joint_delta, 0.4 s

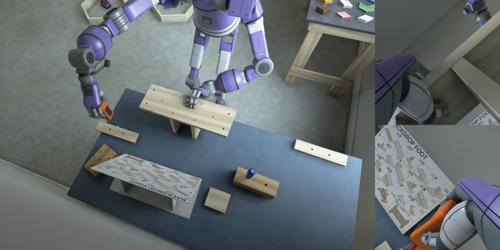R joints 116 24 -59 41 73 -72 -13, 729 -207 332, 2 -1 -100, 91 42 2, 33, tips 23 23 124, 15 73 125, 3 70 125, -12 70 121. L joints 49 34 -70 96 -104 -72 114, 525 85 181, 100 0 1, 1 18 -98, 12, tips 16 -32 124, 22 -60 125, 3 -58 125, -13 -55 122. Torso joints 425. Base. Camera 1015 355 1194, -36 -22 -91, -37 93 -8

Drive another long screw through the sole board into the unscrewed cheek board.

R500503500506500499503485t500550473i505465487m502483493 L498493497484490491512488t503451469i498528485m501513493r501507497 B500500500
